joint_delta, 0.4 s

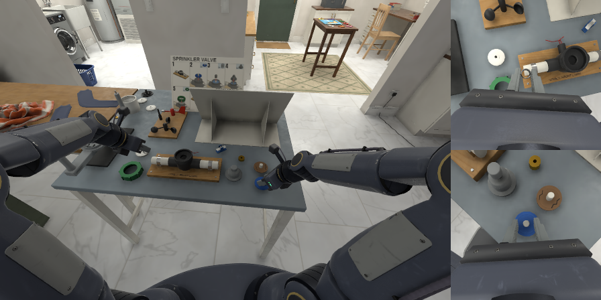R joints -15 11 -22 127 18 19 118, 425 -194 39, 42 30 -86, 58 -81 0, 33. L joints -14 19 -26 95 13 40 131, 555 255 125, 47 -24 -85, -46 -89 0, 21. Torso joints 390. Base. Head -6 46. Camera 53 -8 605, 69 -7 -72, -10 -100 0

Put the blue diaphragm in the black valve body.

R524512519506531482465500 L500500500500500500500489 B500500500
